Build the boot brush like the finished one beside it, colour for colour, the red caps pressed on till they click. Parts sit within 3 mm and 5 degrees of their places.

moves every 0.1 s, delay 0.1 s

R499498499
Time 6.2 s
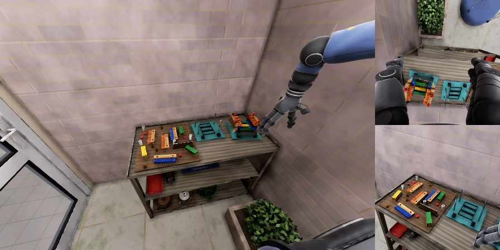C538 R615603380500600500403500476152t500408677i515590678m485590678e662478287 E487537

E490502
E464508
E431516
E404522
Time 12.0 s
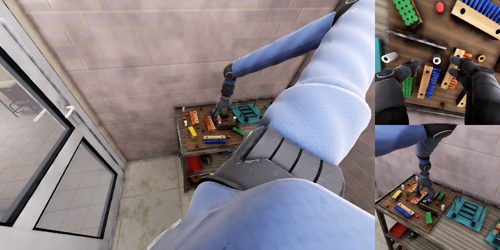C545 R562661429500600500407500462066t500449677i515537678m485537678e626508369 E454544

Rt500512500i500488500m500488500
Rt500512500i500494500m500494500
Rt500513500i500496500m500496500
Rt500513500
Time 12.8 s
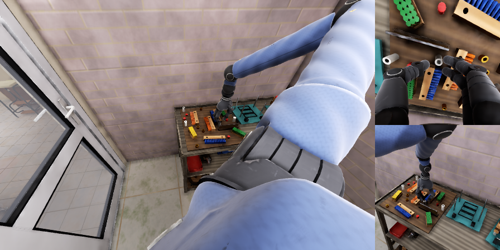C545 R563662429500600500407500463025t500472676i515520677m485520677e626508370 E454544

Rt500511497i500494498m500494498
R499497498t500511497i500493498m500493498
Rt500498502i500504501m500504501
R500497498
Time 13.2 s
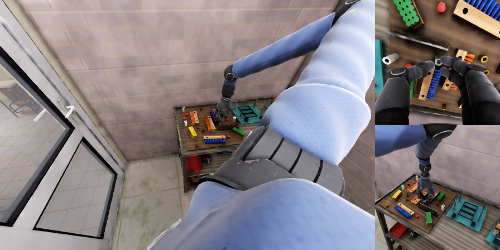C545 R563662429500600500407500463011t500482674i515516676m485516676e626508369 E454544

hold
hold
hold
R499504500
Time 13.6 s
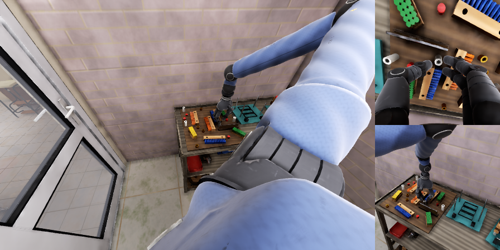C545 R563661429500600500407500463024t500476677i515523678m485523678e626508369 E454544

R499511501
R500516500
R500515499
R500513498
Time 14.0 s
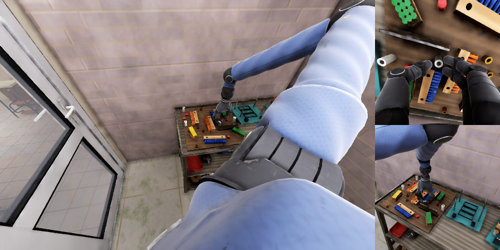C545 R563668430500600500407500463025t500476677i515523678m485523678e626513372 E454544

R500508498
R500503499
hold
hold
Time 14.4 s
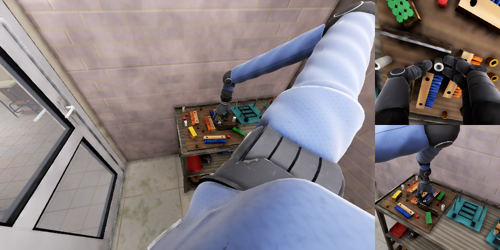C545 R563670430500600500407500463025t500476677i515523678m485523678e626516373 E454544

hold
Rt500505500i500496500m500496500
hold
Rt500505500
Rt500505500i500496500m500496500
Rt500505500i500496500m500496500
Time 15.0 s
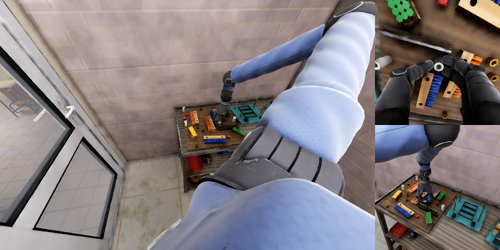C545 R563670430500600500407500463017t500480677i515520678m485520678e626516372 E454544

Rt500505500
Rt500500499i500501500m500496500
Rt500503499i500499500m500499500
R500499498t500506497i500496498m500497498
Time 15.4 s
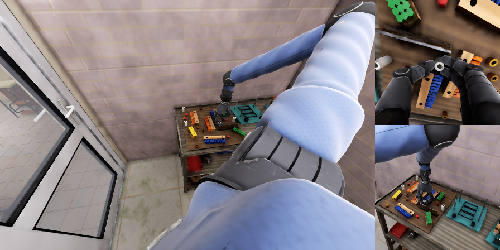C545 R563670430500600500407500463011t500483677i515518678m485517678e626516372 E454544

Rt500509497i500493498m500496498
Rt500506497i500495498
Rt500506498
R500493499i500495499
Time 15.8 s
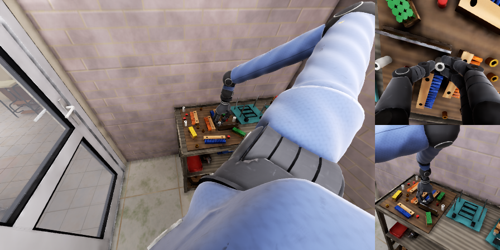C545 R563671430500600500407500463009t500485676i515517678m485516677e626516372 E454544

R500484499
R507474503500499500500i500494498m500495499
R520466509
R534463516500498501500t500506498
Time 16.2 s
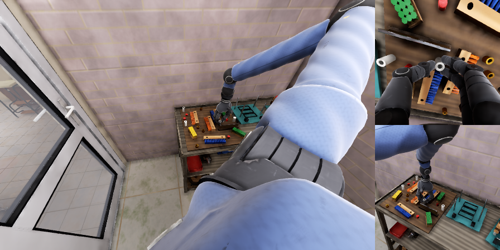C545 R564665430500600500407500463009t500485676i515517678m485517677e626511370 E454544

R545465523500496501500m500495498
R551468527499495500500
R553469528499495500500t500507497e495480492
R553468528500495500500i500494498
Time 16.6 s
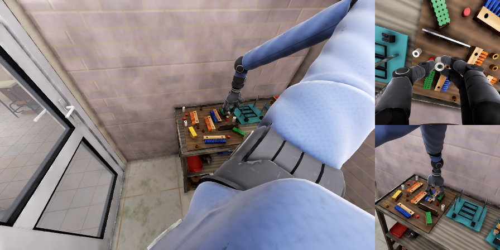C545 R584649442499600499410499457009t500485676i515517678m485516678e625495362 E454544

R552468526501495499500
R548471523501496499500t500508497i500493498m500495498
R540476520500497500500m500494498
R531483515500498500500
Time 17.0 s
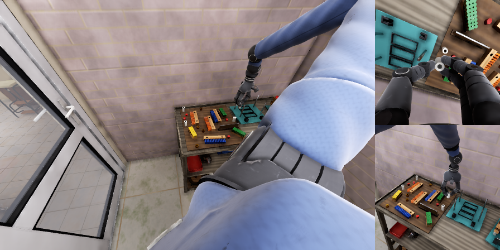C545 R603638452499600500413499451009t500485676i515517678m485516678e624489360 E454544

R521491510i500493497
R511496505501499499500
hold
hold
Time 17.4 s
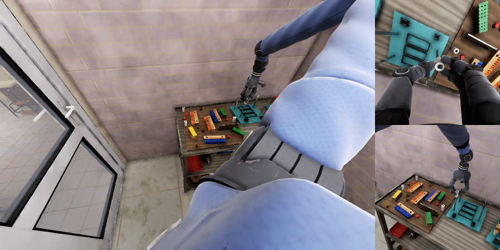C545 R613634457499600499414499449009t500485676i515516677m485516677e623488360 E454544

hold
hold
hold
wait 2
R501504499499501501500
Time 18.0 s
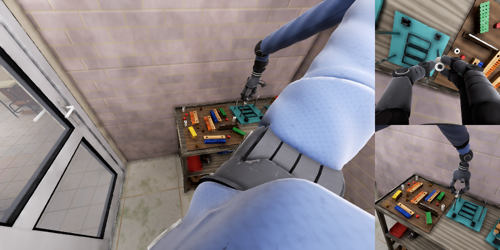C545 R613634457500600500414499449009t500485676i515516677m485516677e623488360 E454544

R502510500
R502513500499500501500
R501513499
R500518498
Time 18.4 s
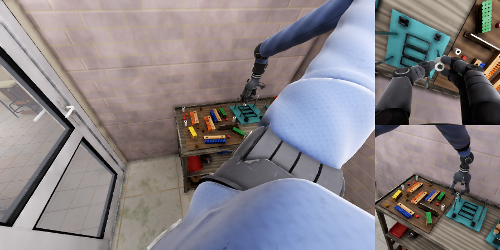C545 R613639457498600498414497450009t500485676i515516677m485516677e623491362 E454544

R499524498
R499531498
R501533498
R500535498
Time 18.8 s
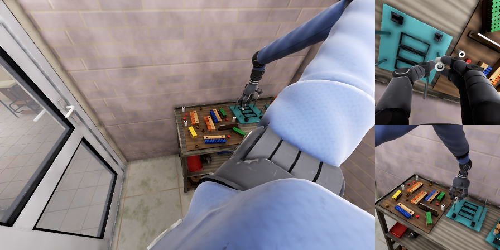C545 R613652457498600498414497450009t500485676i515516677m485516677e625501366 E454544

R500534498
R499531498
R500526498
R500517498
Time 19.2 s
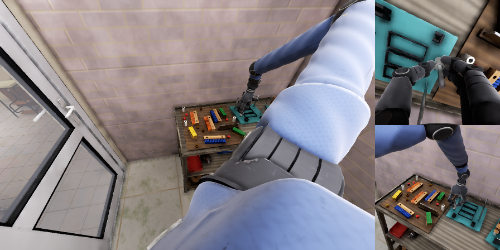C545 R613666457498600498414497450009t500485676i515516677m485516677e626511370 E454544

R499509498
R499502499
R500499499
hold
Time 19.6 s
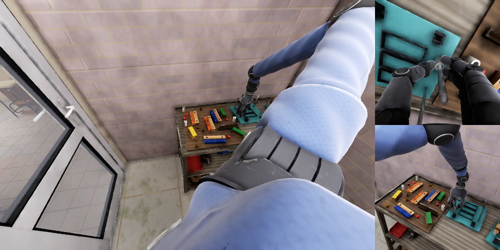C545 R613669457498600498414497450008t500485676i515516677m485516677e626513371 E454544

hold
Rt500506498i500495498m500496498
R500498498t500502499i500498499m500498499
Rt500499500i500501500m500501500
R500496499t500498500i500502500m500502500
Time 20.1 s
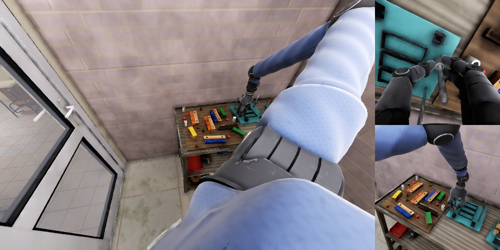C545 R613669457498600498414497450010t500484676i515517677m485516677e626513371 E454544

R500489499t500497500i500503500m500504500
R500478499t500496500i500504500m500505500
R500461499t500486500i500513500m500513500e495479495
R499446498501500499500t500486500
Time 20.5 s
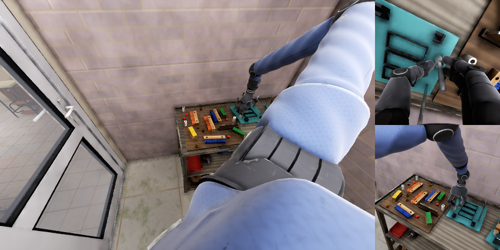C545 R613661457498600498414498450021t500479676i515522677m485522677e625506368 E454544

R493439499501501499500
R484445499500503499500t500495500
R466476500500508499500
R449509502500512499500
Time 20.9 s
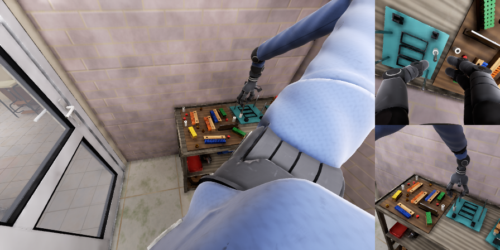C545 R606641458500600500411500455041t500468676i515531678m485531677e623494364 E454544

R443533501500514500500
R447538501500514500500
R455533499500512500500e498543523
R463526498500509500500e497538519
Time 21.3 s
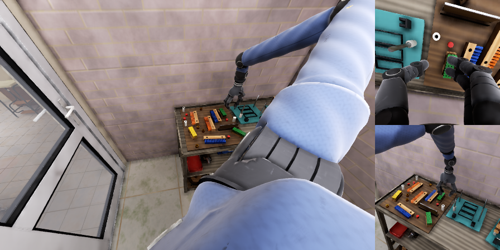C545 R586654458500600500404500471041t500467676i515532678m485531677e623506370 E454544

R475516498501505501500
R484510498
R493503499
R498500499500500500500
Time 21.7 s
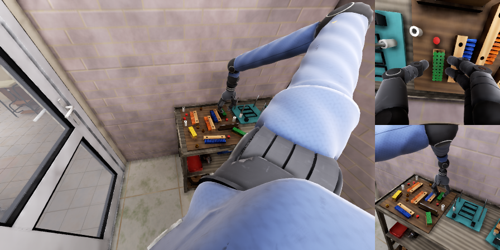C545 R576661458500600500403500478041t500467676i515532678m485531677e623516376 E454544

hold
hold
hold
R500504499
R500510499
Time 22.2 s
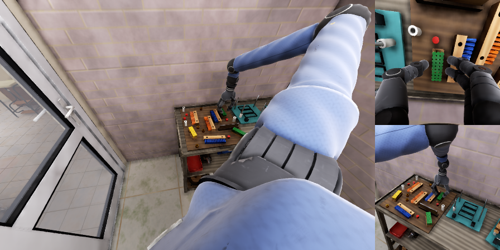C545 R576661458500600500402500478041t500467676i515532678m485531677e622517376 E454544

R500514498
R500514498
R499512498
R500507498
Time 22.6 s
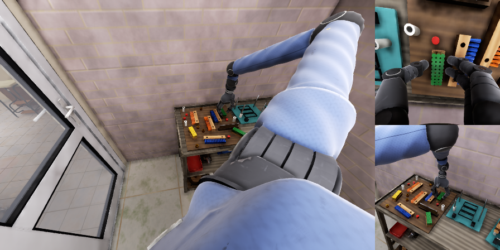C545 R576668458500600500402500478041t500467676i515532678m485531677e623523378 E454544

R500502499
hold
hold
hold
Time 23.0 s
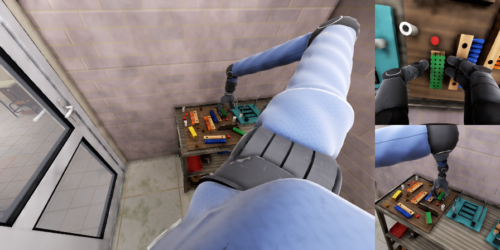C545 R576670458500600500402500478041t500467676i515532678m485531677e623524378 E454544

Rt500505500i500496500m500496500
hold
hold
Rt500505500i500496500m500496500
Rt500504500
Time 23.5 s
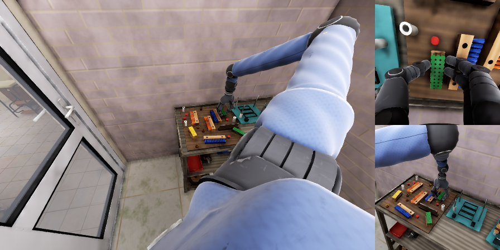C545 R576670458500600500402500478032t500473676i515528677m485527677e623524378 E454544

Rt500505500i500496500m500496500
Rt500501500i500501501m500501501
Rt500504498i500498499m500497499
Rt500509497i500494498m500494498
Rt500512496i500491497m500491497
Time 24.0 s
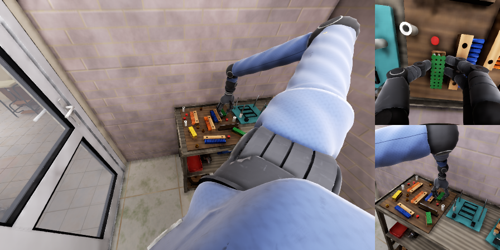C545 R576670458500600500402500478029t500475676i515527678m485526678e623524378 E454544

hold
Ri500491498m500491498
R500493498
R501485498
R507476502500498500500
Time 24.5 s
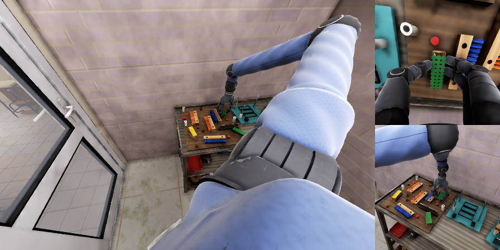C545 R576669458500600500402500478027t500476676i515526678m485525678e623523378 E454544

R517467507500493501500
R528462513500485501500
R538460517500477500500
R542460519500471500500e485469499
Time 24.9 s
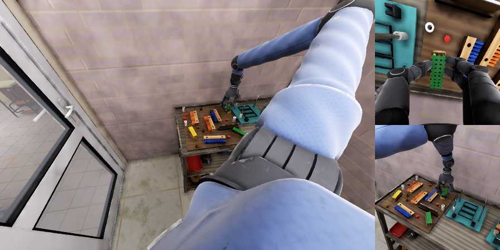C545 R587653464500600500409500458027t500476676i515526678m485525678e621509374 E454544

R541461520500468500500
R540463518500468500500
R538465517501467500500
R537472516501468500500
